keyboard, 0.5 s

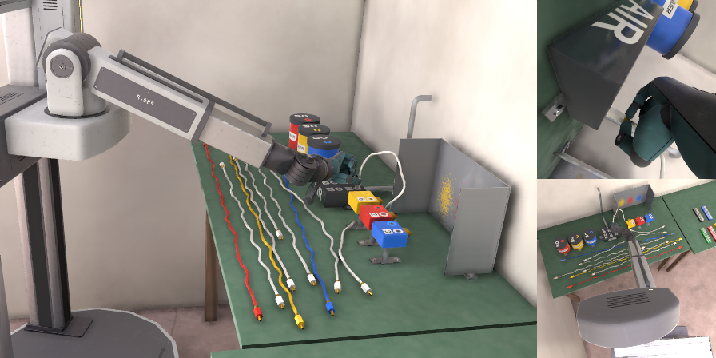R 305 642 1603, 97 24 3, -3 0 100, 0, tips 18 38 103, 20 56 102, 7 34 80, -8 30 72, -18 31 64. Base. Camera 1518, 2 38 93, 100 -5 0

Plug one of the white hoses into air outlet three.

> d1 f7 s2 middle -1 1 1 ring 0 0 1
